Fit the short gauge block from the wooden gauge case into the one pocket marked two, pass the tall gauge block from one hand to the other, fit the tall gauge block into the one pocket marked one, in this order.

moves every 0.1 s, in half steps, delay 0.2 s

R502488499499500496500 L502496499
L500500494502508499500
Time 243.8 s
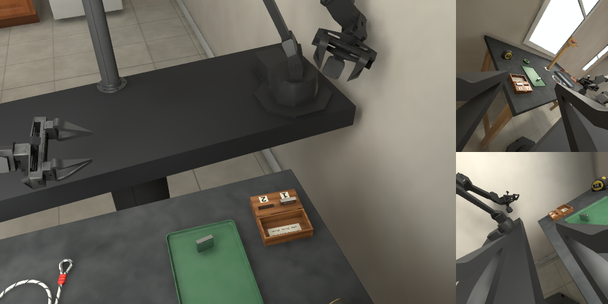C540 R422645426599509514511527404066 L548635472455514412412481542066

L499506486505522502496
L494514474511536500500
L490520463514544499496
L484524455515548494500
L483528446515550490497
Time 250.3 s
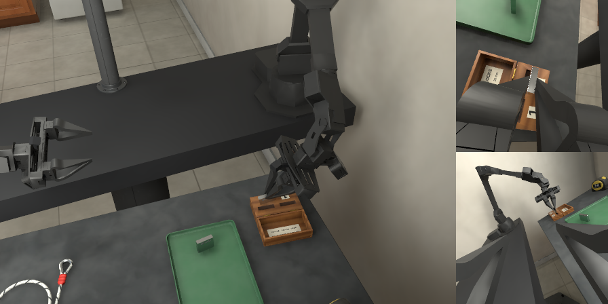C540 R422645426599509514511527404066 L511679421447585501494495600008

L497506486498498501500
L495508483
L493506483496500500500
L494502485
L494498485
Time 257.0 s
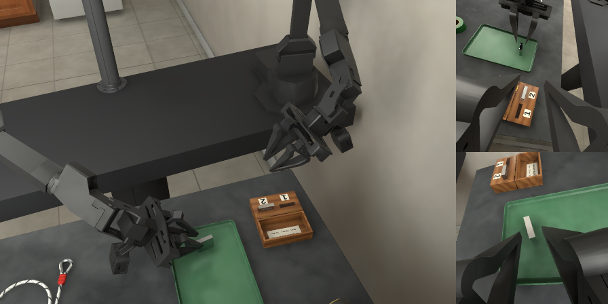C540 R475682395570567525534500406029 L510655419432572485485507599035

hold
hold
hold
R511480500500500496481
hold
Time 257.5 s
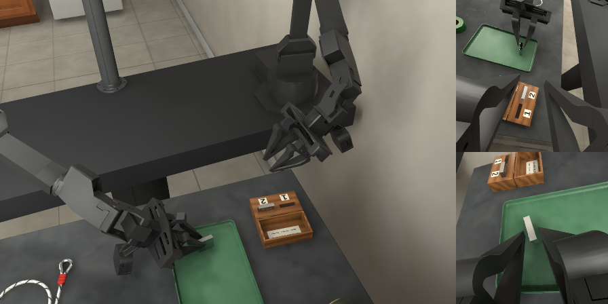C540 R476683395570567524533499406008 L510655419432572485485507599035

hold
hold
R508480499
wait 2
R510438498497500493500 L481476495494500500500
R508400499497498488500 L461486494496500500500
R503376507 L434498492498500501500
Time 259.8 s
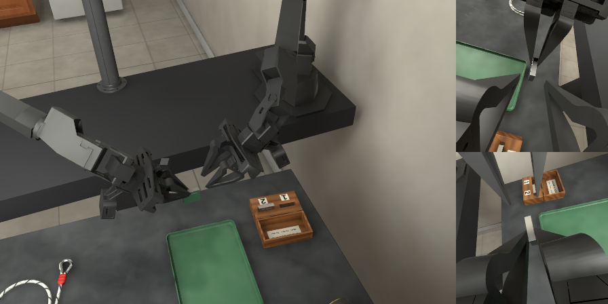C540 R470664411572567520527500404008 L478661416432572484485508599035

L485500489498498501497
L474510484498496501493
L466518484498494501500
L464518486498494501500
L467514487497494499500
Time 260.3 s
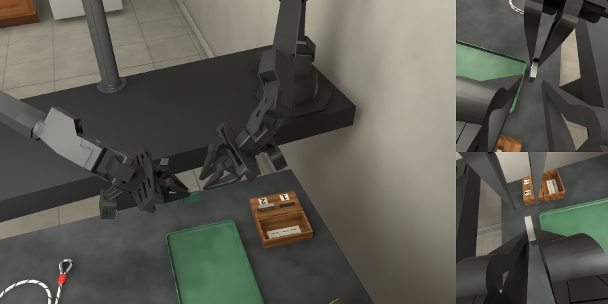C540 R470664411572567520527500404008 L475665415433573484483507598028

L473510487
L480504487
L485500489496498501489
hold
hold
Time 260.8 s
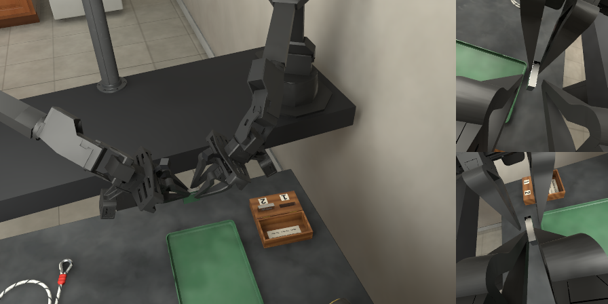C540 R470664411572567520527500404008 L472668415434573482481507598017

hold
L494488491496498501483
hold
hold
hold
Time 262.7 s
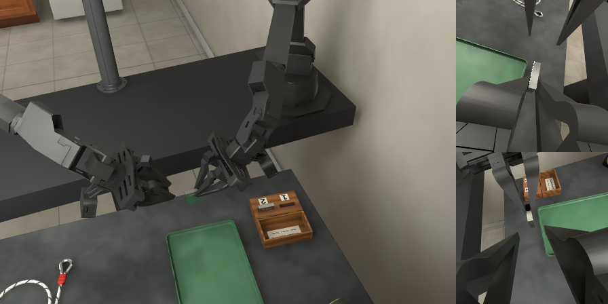C540 R456657407572566520528500404036 L477670416436576485484505599008

R413420476496502491504 L647468517500510485500
R432430482 L651466513500510485500
R452440489 L651474511505508485500
L647490513509508486500
L631500510510506487500
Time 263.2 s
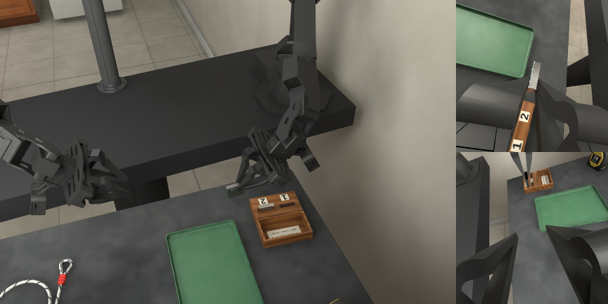C540 R441650403572566520527499404040 L501670420443582494491501600008

L606512507508504488500
L572526508508502493500
L540532503
L518532502502500499500
L506526500
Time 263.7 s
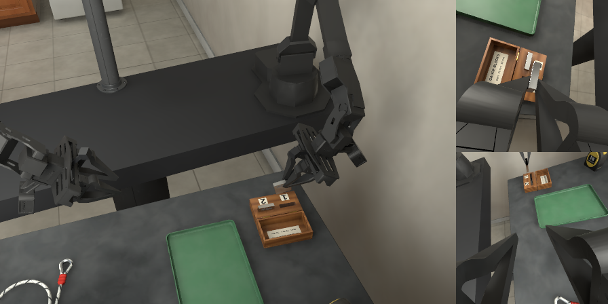C540 R439649402572566520527499404040 L522673423449586502494494600008

L500520500
L499514498
hold
hold
hold
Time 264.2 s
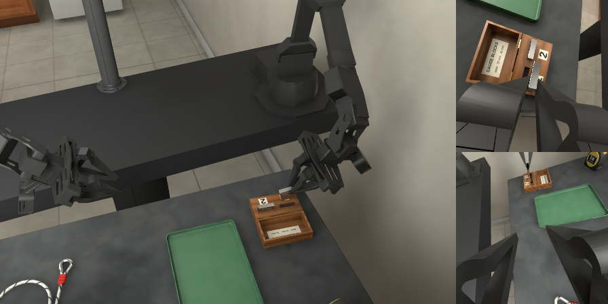C540 R438649402572566520527499404040 L523678423450586503494493600008

hold
L498500490
L498502484496500501500
L498504479
L497502477
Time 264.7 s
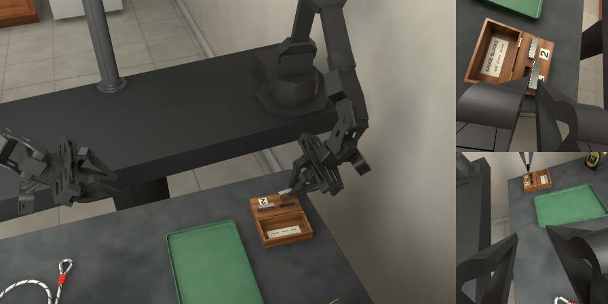C540 R438649402572566520527499404040 L523679423449586504494492600008

L496500480
L498500484
L497500486
L495500487498500501500
L496502489
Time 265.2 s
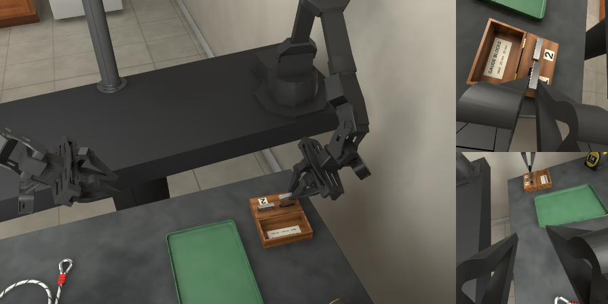C540 R438649402572566520527499404040 L523680421449586503494493600008

L494500491496500501500
L496486489489500504500
L496478489482498509500
L497490497483498517500
L497502503487496522500
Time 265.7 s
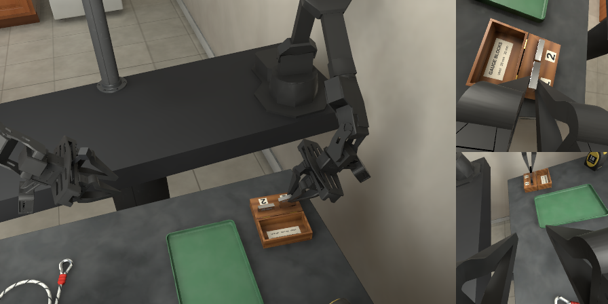C540 R438649402572566520527499404040 L522681421447585501495495600008

L498504505488496524500
L498506507491498525500
L500508506494498522500
L501508504495498519500
L501508504
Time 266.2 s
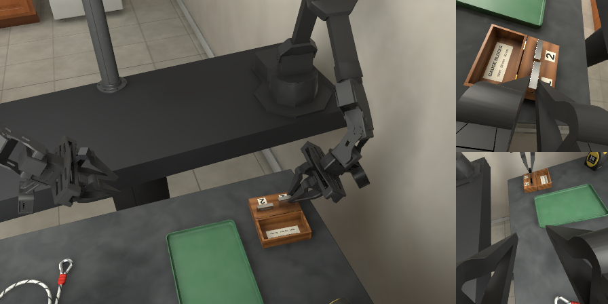C540 R438649402572566520527499404040 L522683422435576495494502600008

L503508501497498510500
hold
hold
hold
L501506502500498500514
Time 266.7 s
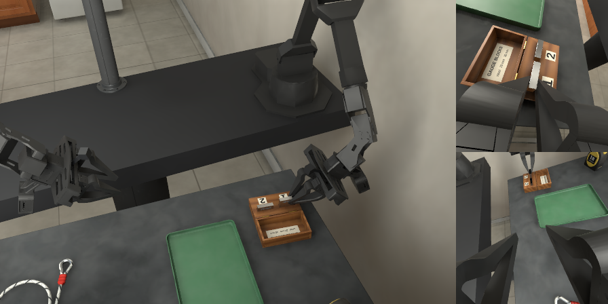C540 R438649402572566520527499404040 L522684422431572493494504600008

hold
hold
L503500501500500500500
L505482496497500499500
L509446486493500498500
L519412482490500497507
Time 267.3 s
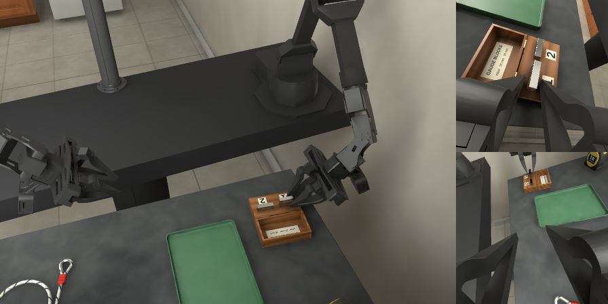C540 R438649402572566520527499404040 L522684422431572493493504600022

L529382482
L542366487488500496510
L555364498
L562370504490500496504
L562380505
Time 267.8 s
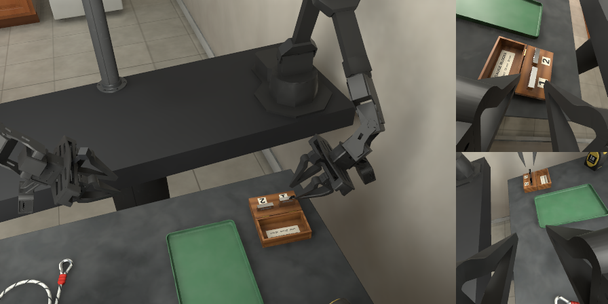C540 R438649402572566520527499404040 L526673422431572493493503600034

L556396506
L546410503491498495500
L534428499
L522442496
L513456495490500496503
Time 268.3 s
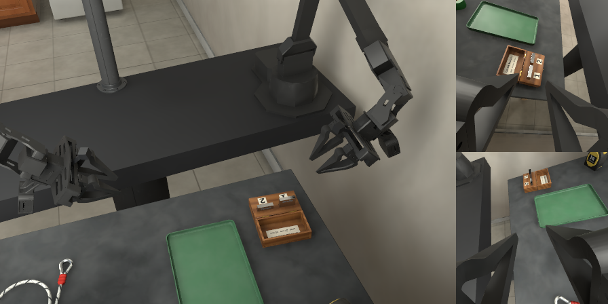C540 R438649402572566520527499404040 L536657424431573493493502600038

L507462495
hold
hold
hold
hold
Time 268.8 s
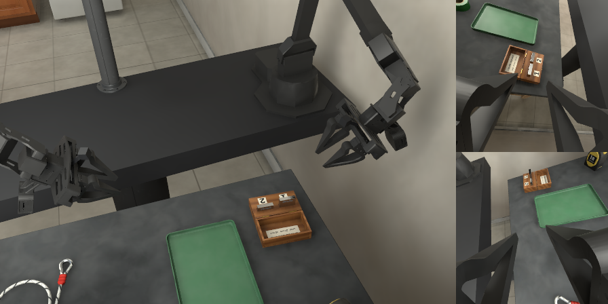C540 R438649402572566520527499404040 L537656424432573493493503600041

hold
hold
hold
hold
hold
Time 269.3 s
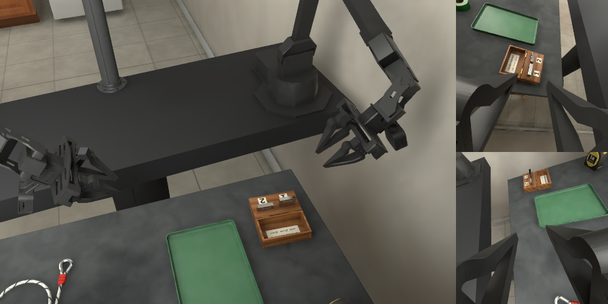C540 R438649402572566520527499404040 L537656424432573493493503600041

done
